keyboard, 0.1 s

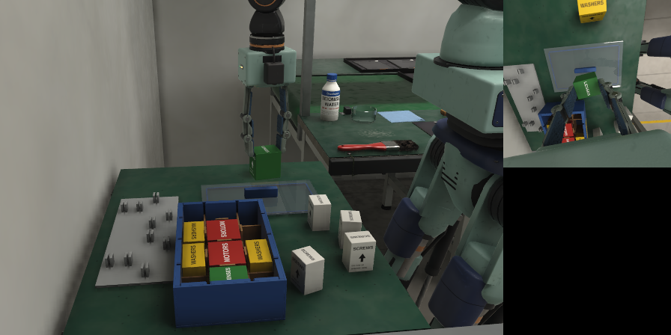R 28 319 883, 0 100 1, 96 0 30, 51. Camera 1217, 0 39 92, 100 0 0

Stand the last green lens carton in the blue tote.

> a10 r2 s19 e2 x9
